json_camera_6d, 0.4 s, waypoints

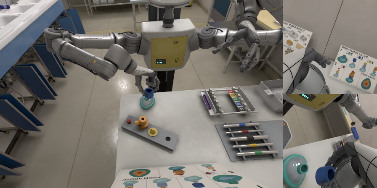R 37 -14 708, 22 89 41, 90 -35 28, 36, tips 14 23 134, 26 76 136, 7 76 135, -11 46 60. L 320 -131 533, -67 71 23, -51 -66 55, 104, tips 9 10 133, 26 -112 135, 7 -113 135, -11 -44 71. Camera 1490, -6 -68 -73
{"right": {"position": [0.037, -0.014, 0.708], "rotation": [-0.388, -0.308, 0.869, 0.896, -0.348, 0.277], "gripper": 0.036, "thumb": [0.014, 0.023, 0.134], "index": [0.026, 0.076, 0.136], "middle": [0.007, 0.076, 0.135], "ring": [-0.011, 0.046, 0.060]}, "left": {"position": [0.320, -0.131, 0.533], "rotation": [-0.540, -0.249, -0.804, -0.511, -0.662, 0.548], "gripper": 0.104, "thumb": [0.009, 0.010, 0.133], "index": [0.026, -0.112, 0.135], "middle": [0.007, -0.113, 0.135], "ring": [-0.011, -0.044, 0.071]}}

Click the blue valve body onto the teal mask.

{"right": {"position": [0.024, -0.030, 0.738], "rotation": [-0.294, -0.360, 0.885, 0.938, -0.287, 0.195], "gripper": 0.022, "thumb": [0.018, 0.068, 0.116], "index": [0.023, 0.051, 0.128], "middle": [0.006, 0.053, 0.125], "ring": [-0.011, 0.045, 0.061]}, "left": {"position": [0.321, -0.131, 0.533], "rotation": [-0.540, -0.249, -0.804, -0.513, -0.660, 0.548], "gripper": 0.104, "thumb": [0.009, 0.010, 0.133], "index": [0.026, -0.112, 0.135], "middle": [0.007, -0.113, 0.135], "ring": [-0.011, -0.044, 0.071]}}
